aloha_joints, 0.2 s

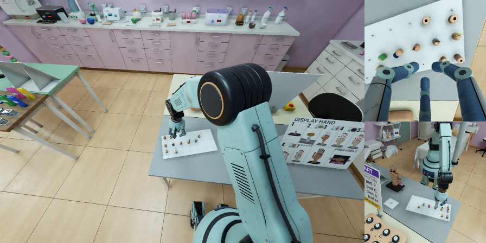R joints -32 39 96 -6 39 -23, 432 278 106, -1 -1 -100, 52 86 -1, 27, tips 0 -21 147, 18 11 147, -19 10 147. Torso joints 282. Base. Camera 45 216 763, 59 5 -81, 9 -100 0
[-0.551, 0.677, 1.682, -0.109, 0.685, -0.393, 0.19, 0.000, -0.021, 0.147, 0.018, 0.011, 0.147, -0.019, 0.010, 0.147, 0.282, 0.000, 0.000, 0.000]

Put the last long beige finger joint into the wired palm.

[-0.612, 0.778, 1.558, -0.110, 0.706, -0.335, 0.19, 0.000, -0.021, 0.147, 0.018, 0.011, 0.147, -0.019, 0.010, 0.147, 0.282, 0.000, 0.000, 0.000]
